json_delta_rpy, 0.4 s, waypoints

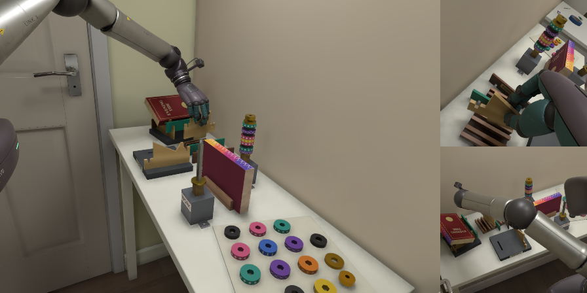R 643 276 108, 20 2 -98, 30 -95 4, 1, tips 15 38 124, 24 53 126, 7 55 125, -9 40 59, -21 40 54. Camera 325 -567 414, 39 83 -40, 92 -39 8

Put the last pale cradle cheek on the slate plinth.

{"arm": {"position": {"x": -29.1, "y": -10.1, "z": 18.8}, "rotation": {"roll": 0.4, "pitch": -0.8, "yaw": 19.6}, "grip": 0.00, "thumb": {"thumb_x": 2.1, "thumb_y": 14.4, "thumb_z": -5.3}, "index": {"index_x": -2.1, "index_y": -8.6, "index_z": -3.2}, "middle": {"middle_x": -0.9, "middle_y": -6.0, "middle_z": -2.8}, "ring": {"ring_x": -0.6, "ring_y": 0.6, "ring_z": -2.1}, "little": {"little_x": 0.1, "little_y": 0.6, "little_z": -1.6}}}
